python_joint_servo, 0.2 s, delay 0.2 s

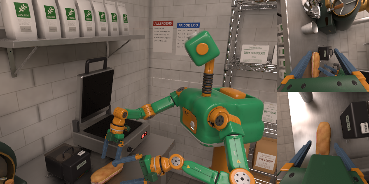R joints 62 10 -45 66 44 -89 5, 506 -55 94, 29 19 -94, 53 -85 0, 80. L joints 24 57 -40 121 19 -34 -54, 488 132 160, 85 -40 -34, 26 -24 93, 80. Torso joints 886. Camera 583 780 687, -24 -92 -29, -97 25 0
right.servo_j([1.083, 0.166, -0.778, 1.157, 0.771, -1.561, 0.080])
right.gripper.move(0.080)
left.servo_j([0.415, 0.990, -0.693, 2.108, 0.325, -0.586, -0.944])
left.gripper.move(0.080)
torso.move(0.886)

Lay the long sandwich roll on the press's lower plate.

right.servo_j([1.035, 0.139, -0.800, 1.047, 0.749, -1.439, 0.009])
left.servo_j([0.414, 0.990, -0.693, 2.106, 0.325, -0.584, -0.944])
